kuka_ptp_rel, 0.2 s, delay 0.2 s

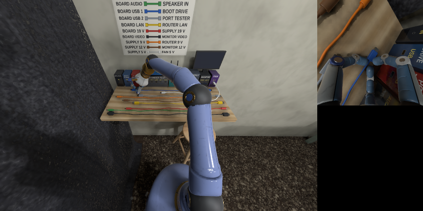R joints 2 43 42 59 -5 61 17, 635 309 6, 19 51 -84, 96 10 28, 15, tips 0 -15 132, 13 8 132, -14 8 132. Torso joints 261. Base. Head 0 44. Camera 22 151 440, 72 0 -69, 0 -100 0

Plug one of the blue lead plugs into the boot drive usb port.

PTP_REL {A1 -0.27, A2 0.18, A3 -0.10, A4 -0.20, A5 -0.10, A6 -0.04, A7 0.12}
GRIP(0.0)
SET_thumb({thumb_x 0.0, thumb_y 4.1, thumb_z 0.3})
SET_index({index_x -3.5, index_y -1.6, index_z 0.1})
SET_middle({middle_x 3.0, middle_y -1.5, middle_z -0.1})
